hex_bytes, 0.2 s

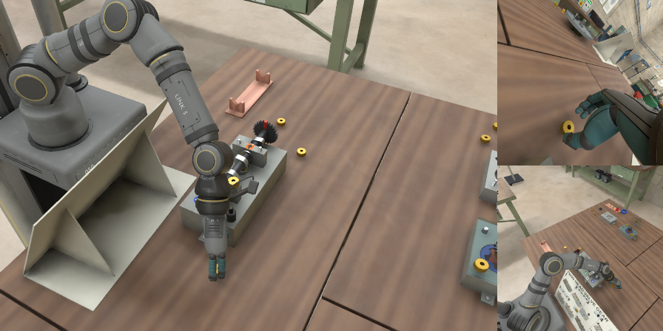R -54 747 478, 0 100 0, -4 0 -100, 38, tips 13 14 104, 18 64 105, 3 65 105. Base. Camera 1635, 0 70 71, 100 0 0

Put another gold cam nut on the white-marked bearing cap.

7FB7FB8998008008009987FE8438008007E68008007F2801800800800
